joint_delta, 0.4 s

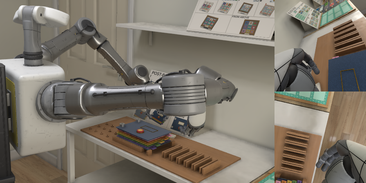R joints 81 90 -83 107 -57 61 -53, 546 -251 246, 20 88 -44, -9 -43 -90, 40, tips 14 23 134, 25 78 136, 7 79 135, -11 79 131. L joints 107 50 -134 93 -11 11 121, 677 108 118, 0 0 -100, -60 80 0, 35, tips 14 -16 126, 16 -86 127, 7 -47 79, -11 -43 71. Torso joints 672. Base. Camera -328 -1236 697, 53 81 -26, 84 -54 3

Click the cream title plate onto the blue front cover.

R500501500501501500500501t500500500i500500500m500500500r500500500 L385448590268511671387524t497517508i500483509m500500500r500500501 B500500500
